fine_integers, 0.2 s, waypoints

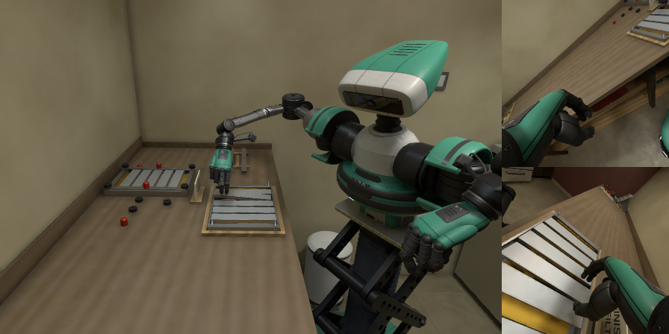R 368 -396 60, 5 -1 -100, 53 85 2, 47, tips 15 16 124, 23 77 126, 7 78 125, -10 40 66, -21 39 60. L 327 310 194, -1 0 -100, -88 48 1, 16, tips 15 -31 125, 23 -61 126, 7 -62 126, -10 -40 66, -21 -39 59. Base. Camera 848 544 573, -49 -78 -38, -85 52 3
36768,-39622,6026,8601,29723,80,4713,1520,1554,12414,2341,7743,12550,662,7791,12494,-957,4015,6571,-2131,3923,6000,32724,30978,19449,16017,-26921,-86,1558,1548,-3118,12483,2328,-6150,12572,670,-6203,12564,-998,-4007,6584,-2149,-3923,5912,0,0,0

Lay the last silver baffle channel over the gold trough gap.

37066,-39906,5299,8652,29431,-30,4682,1532,1557,12416,2338,7750,12548,658,7798,12490,-957,4014,6579,-2112,3926,6010,32729,30958,19452,16017,-26920,-88,1565,1534,-3135,12499,2325,-6145,12573,667,-6198,12566,-1003,-3999,6586,-2123,-3923,5847,-2,16,1
